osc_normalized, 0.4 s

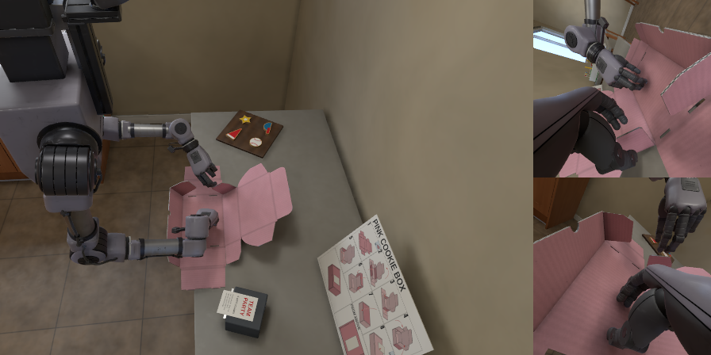R 328 -35 18, 9 0 -100, 27 96 2, 42, tips 15 18 124, 23 75 125, 5 75 126, -11 40 66, -27 38 60. L 379 139 102, 55 -6 -83, 2 100 -6, 42, tips 15 -18 124, 23 -75 125, 5 -75 126, -11 -40 66, -27 -38 59. Base. Camera 266 -819 1252, 22 61 -76, 97 -24 8

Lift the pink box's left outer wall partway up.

[0.000, 0.000, 0.000, 0.000, 0.000, 0.000, 0.18, 0.000, 0.008, 0.001, 0.000, 0.006, -0.005, 0.000, 0.000, 0.000, 0.000, 0.000, 0.000, 0.000, 0.000, 0.000, -0.136, 0.388, 0.148, 0.019, 0.309, 0.002, 0.13, 0.000, 0.000, 0.000, 0.000, 0.000, 0.000, 0.000, 0.000, 0.000, 0.000, 0.000, 0.000, 0.000, 0.000, 0.000, 0.000, 0.000, 0.000]
